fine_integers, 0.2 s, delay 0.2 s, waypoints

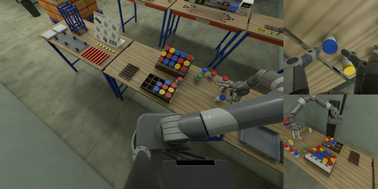R 367 -585 114, 4 1 -100, 98 21 5, 62, tips 0 -44 176, 30 122 159, 0 41 178, -30 125 157. Base. Camera 3 156 858, 45 0 -89, 0 -100 0
36719,-58505,11421,19536,24285,603,6214,0,-4408,17561,3034,12202,15940,0,4137,17771,-3034,12470,15671,0,0,0

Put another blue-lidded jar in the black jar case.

36650,-58463,9615,19525,24104,550,6091,0,-4227,17563,3034,12584,15560,0,3954,17773,-3034,12423,15722,3,-4,2
